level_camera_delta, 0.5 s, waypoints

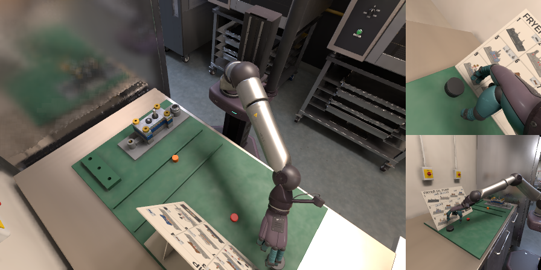R 229 744 132, -5 98 -18, -24 -19 -95, 71, tips 15 4 124, 24 90 126, 6 90 126, -10 40 66, -22 39 59. Base. Camera 817, 2 79 61, 100 -2 0

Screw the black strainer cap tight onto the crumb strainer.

R528511471498494500499t500500500i500500500m500500500r500500500l500500500
